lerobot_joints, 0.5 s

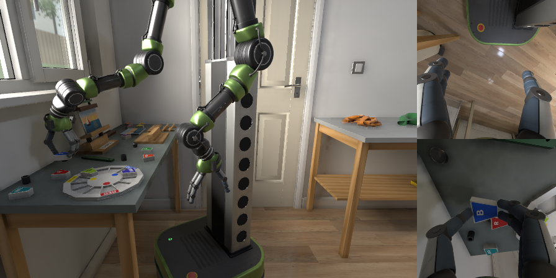R joints -17 11 67 -36 -56 -115, 551 -130 811, -2 1 -100, -83 55 2, 42, tips 0 -32 145, 12 27 146, -12 26 146. L joints -3 -27 77 0 -90 0, 111 219 684, 0 0 -100, -100 5 0, 126, tips 0 75 145, 12 -74 147, -12 -74 147. Torso joints 765. Base. Camera 477 864 1089, -47 -84 -26, -87 49 -1
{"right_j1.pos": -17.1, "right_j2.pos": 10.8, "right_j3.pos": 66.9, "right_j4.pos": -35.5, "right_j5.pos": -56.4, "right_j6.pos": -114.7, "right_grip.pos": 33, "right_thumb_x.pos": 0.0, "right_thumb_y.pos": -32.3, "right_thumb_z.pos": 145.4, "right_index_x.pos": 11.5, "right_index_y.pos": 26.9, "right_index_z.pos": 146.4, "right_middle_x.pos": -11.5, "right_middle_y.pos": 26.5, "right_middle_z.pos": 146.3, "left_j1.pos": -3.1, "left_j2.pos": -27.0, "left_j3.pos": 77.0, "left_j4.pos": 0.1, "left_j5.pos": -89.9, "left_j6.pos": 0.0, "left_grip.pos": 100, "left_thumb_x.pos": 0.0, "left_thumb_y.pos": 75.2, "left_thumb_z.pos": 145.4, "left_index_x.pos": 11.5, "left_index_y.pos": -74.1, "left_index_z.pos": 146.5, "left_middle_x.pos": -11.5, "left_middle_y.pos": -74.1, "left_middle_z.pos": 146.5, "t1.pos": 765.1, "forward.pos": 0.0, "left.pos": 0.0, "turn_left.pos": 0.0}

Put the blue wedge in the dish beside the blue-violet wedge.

{"right_j1.pos": -31.4, "right_j2.pos": 12.8, "right_j3.pos": 64.9, "right_j4.pos": -33.6, "right_j5.pos": -97.8, "right_j6.pos": -58.4, "right_grip.pos": 21, "right_thumb_x.pos": 0.0, "right_thumb_y.pos": -23.5, "right_thumb_z.pos": 143.8, "right_index_x.pos": 11.5, "right_index_y.pos": 20.1, "right_index_z.pos": 144.6, "right_middle_x.pos": -11.5, "right_middle_y.pos": 19.7, "right_middle_z.pos": 144.5, "left_j1.pos": -3.1, "left_j2.pos": -27.0, "left_j3.pos": 77.0, "left_j4.pos": 0.1, "left_j5.pos": -89.9, "left_j6.pos": 0.0, "left_grip.pos": 100, "left_thumb_x.pos": 0.0, "left_thumb_y.pos": 75.2, "left_thumb_z.pos": 145.4, "left_index_x.pos": 11.5, "left_index_y.pos": -74.1, "left_index_z.pos": 146.5, "left_middle_x.pos": -11.5, "left_middle_y.pos": -74.1, "left_middle_z.pos": 146.5, "t1.pos": 765.2, "forward.pos": -0.2, "left.pos": 0.0, "turn_left.pos": 0.0}
